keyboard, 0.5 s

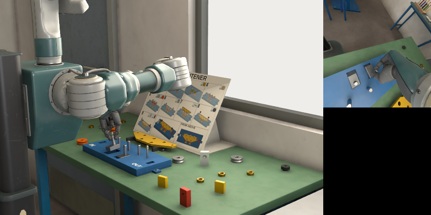R -194 520 1719, 12 98 -14, -96 15 23, 1, tips 15 35 124, 16 56 126, 7 45 63, -10 43 56, -22 41 51. Base. Camera 602, 0 23 97, 100 2 0

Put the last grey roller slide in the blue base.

> d1 f8 k1 e3 l1 x1
